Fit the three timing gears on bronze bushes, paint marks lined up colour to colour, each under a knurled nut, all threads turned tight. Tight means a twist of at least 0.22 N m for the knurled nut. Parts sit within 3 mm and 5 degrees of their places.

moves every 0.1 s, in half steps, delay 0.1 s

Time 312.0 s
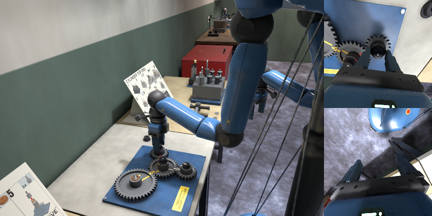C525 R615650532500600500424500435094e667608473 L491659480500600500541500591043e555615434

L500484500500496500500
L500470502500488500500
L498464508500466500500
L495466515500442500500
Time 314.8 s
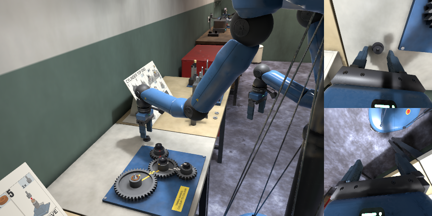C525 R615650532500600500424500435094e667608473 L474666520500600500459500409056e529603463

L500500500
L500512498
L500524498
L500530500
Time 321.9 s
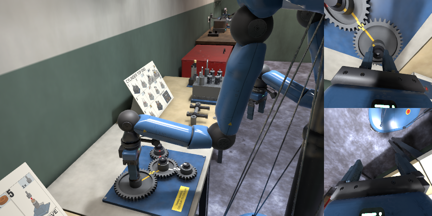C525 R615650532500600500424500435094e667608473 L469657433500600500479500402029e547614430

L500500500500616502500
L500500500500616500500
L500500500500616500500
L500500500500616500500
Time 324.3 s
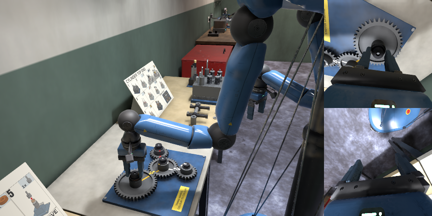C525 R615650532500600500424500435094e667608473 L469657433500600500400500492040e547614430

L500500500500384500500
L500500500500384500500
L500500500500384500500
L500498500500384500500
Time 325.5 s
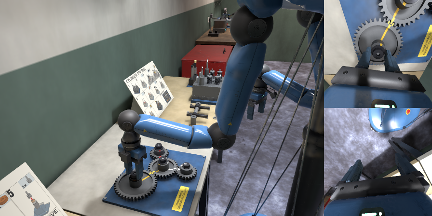C525 R615650532500600500424500435094e667608473 L469657433500600500589500455040e547614430

L500498500500382500500
L500500500500384500500
L500500500500384500500
L500500500500384500500
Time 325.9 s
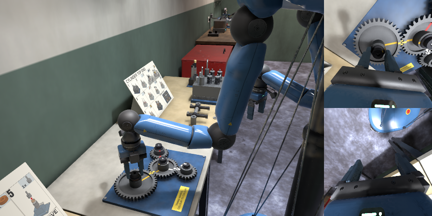C525 R615650532500600500424500435094e667608473 L469657433500600500586500552040e547614430

L500500500500384500500
L500500500500392500479
L502498500500434500500
L502498500500478500500
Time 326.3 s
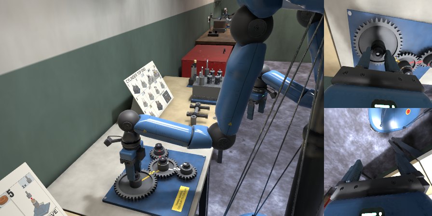C525 R615650532500600500424500435094e667608473 L469657433500600500529500596034e547614430

L500500500500496500500
hold
hold
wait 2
L500500500500550500500
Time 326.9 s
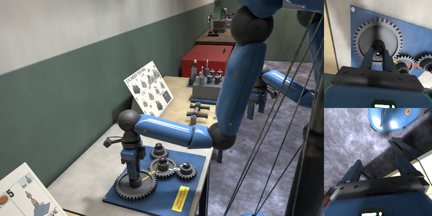C525 R615650532500600500424500435094e667608473 L469657433500600500527500596029e547614430

L500500500500600500500
L500500500500616500500
L500500502500616500500
L500500502500616500500
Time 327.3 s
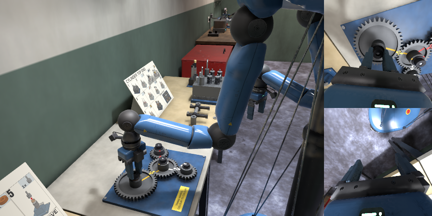C525 R615650532500600500424500435094e667608473 L469657432500600500584500555029e547614430

L500500502500618500500
L500500500500618500500
L500500500500616500500
L500500500500616500500
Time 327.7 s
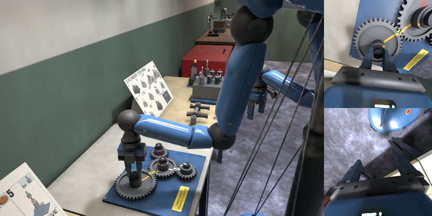C525 R615650532500600500424500435094e667608473 L469657432500600500598500479029e547614430

L500500502502616500500
L500500502500618500500
L500500500500618500500
L500500500502616500500
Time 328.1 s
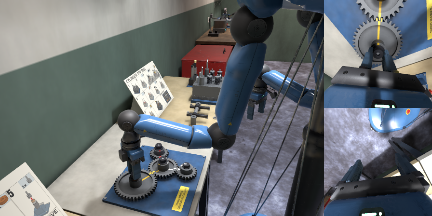C525 R615650532500600500424500435094e667608473 L469657432500600500544500410029e547614430

L500500500500616500500
L500500500500618500500
L500500500500616500500
L500500500500616500500
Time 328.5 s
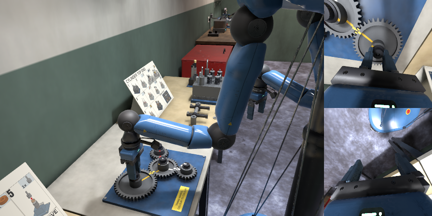C525 R615650532500600500424500435094e667608473 L469657433500600500448500415029e547614430

L500500500500618500500
L500500500500618500500
L500500500500616500500
L500500500500616500500
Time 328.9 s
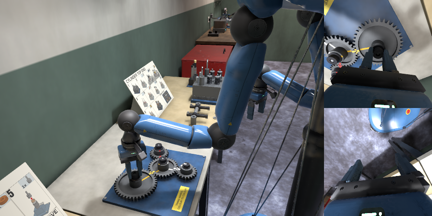C525 R615650532500600500424500435094e667608473 L469657433500600500401500488029e547614430

L500500500502616500500
L500500500502618500500
L500500500500618500500
L500500500500616502500
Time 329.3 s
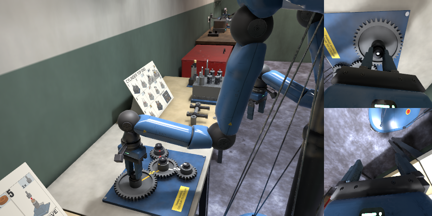C525 R615650532500600500424500435094e667608473 L469657433500600500422500562029e547614430

L500500500500608502511
L500500500500566500500
L500500500500522500500
hold
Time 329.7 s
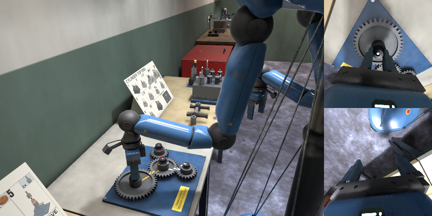C525 R615650532500600500424500435094e667608473 L469657433500600500483500599030e547614430

L500500500500492500500
L500500500500450500500
L500500500500406500500
L500500500500388500500
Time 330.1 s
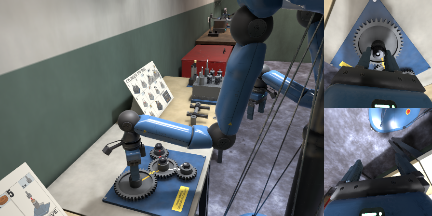C525 R615650532500600500424500435094e667608473 L469657433500600500468500595040e547614430

L500498500500384500500
L500498500500382500500
L500500500500382500500
L500500500500384500500
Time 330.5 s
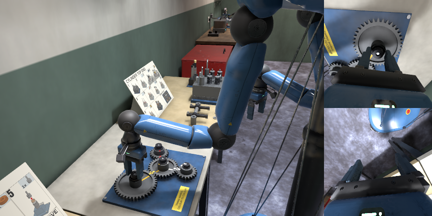C525 R615650532500600500424500435094e667608473 L469657433500600500407500536040e547614430

L502500500500384500500
L500500500500384500500
L500500500500384500500
L500498500500384500500
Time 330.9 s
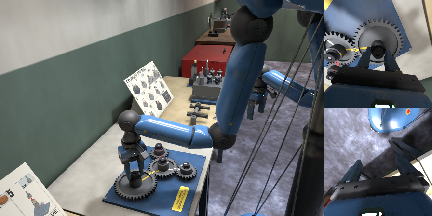C525 R615650532500600500424500435094e667608473 L469658433500600500414500449040e547614430

L500498500500384500500
L500500500502382500500
L500500500502382500500
L500500500500384498500
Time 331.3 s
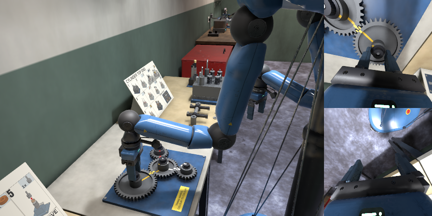C525 R615650532500600500424500435094e667608473 L469657433500600500487500401040e547614430

L500498500500384498500
L500500500500384500500
L500500500500384500500
L500500500500384500500
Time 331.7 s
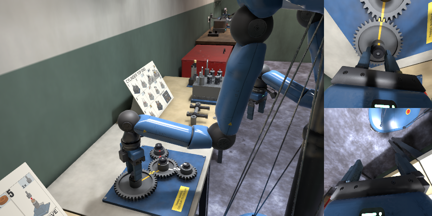C525 R615650532500600500424500435094e667608473 L469657433500600500569500428040e547614430

L500500500500384500500
L502500500500384500500
L502500500500382500500
L500498500500382500500
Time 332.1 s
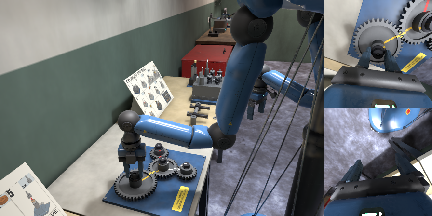C525 R615650532500600500424500435094e667608473 L469657433500600500600500509040e547614430

L498498500500384500500
L500500500500384500500
L500500500500392500479
L500500500500434500500
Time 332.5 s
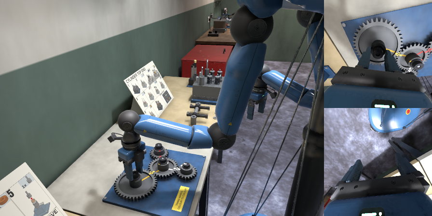C525 R615650532500600500424500435094e667608473 L469657433500600500555500584040e547614430

L500500500500478500500
L500500500500496500500
hold
hold
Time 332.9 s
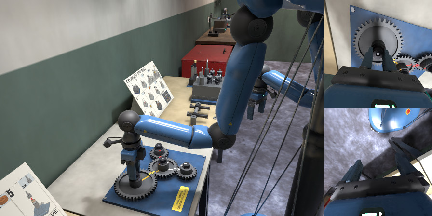C525 R615650532500600500424500435094e667608473 L469657433500600500527500596030e547614430

hold
hold
L500500500500550500500
L500500500500600500500
L500500500500616500500
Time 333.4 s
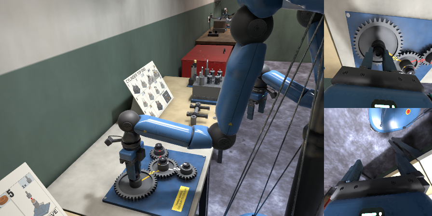C525 R615650532500600500424500435094e667608473 L469658433500600500561500579029e547614430

L500500500500616500500
L500500500500616500500
L500500500500618500500
L500500500500618500500
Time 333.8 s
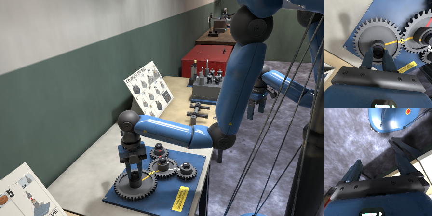C525 R615650532500600500424500435094e667608473 L469658433500600500599500513029e547614430

L500500500500616500500
L500500500500616500500
L500500500500616500500
L500500500500618500500
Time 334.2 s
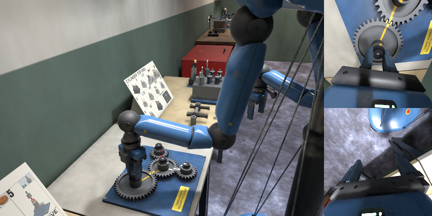C525 R615650532500600500424500435094e667608473 L469658433500600500572500430029e547614430

L500500500500618500500
L500500500500616500500
L500500500502616500500
L500500500502616500500
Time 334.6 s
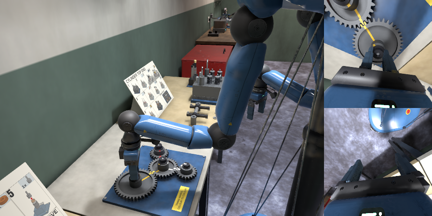C525 R615650532500600500424500435094e667608473 L469658433500600500490500400029e547614430

L500500500500618500500
L500500500500618500500
L500500500500616500500
L500500500500616500500
